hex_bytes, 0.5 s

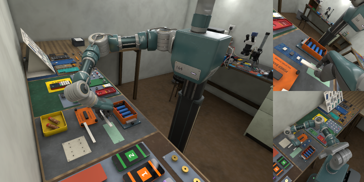R -110 525 601, 5 100 5, 83 -7 55, 1, tips 15 35 124, 16 57 126, 7 45 64, -10 42 57, -22 41 52. Base. Camera 591, 4 52 85, 100 -8 0

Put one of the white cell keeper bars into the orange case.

945D1183875A7F3803FF48008008008008008008008008008008008007FB80D7F5800800800
